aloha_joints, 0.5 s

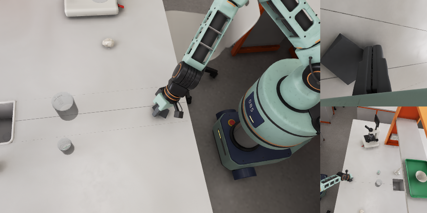R joints -129 -61 -119 114 85 -29 -48, 619 6 -2, 44 22 -87, 77 39 50, 0. Torso joints 16. Camera 754 354 887, -17 -39 -90, -98 17 11
[-2.258, -1.064, -2.075, 1.997, 1.485, -0.498, -0.843, 0.00, 0.016]

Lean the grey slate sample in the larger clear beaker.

[-2.037, -1.115, -1.987, 2.103, 1.747, -0.487, -1.466, 0.00, 0.016]
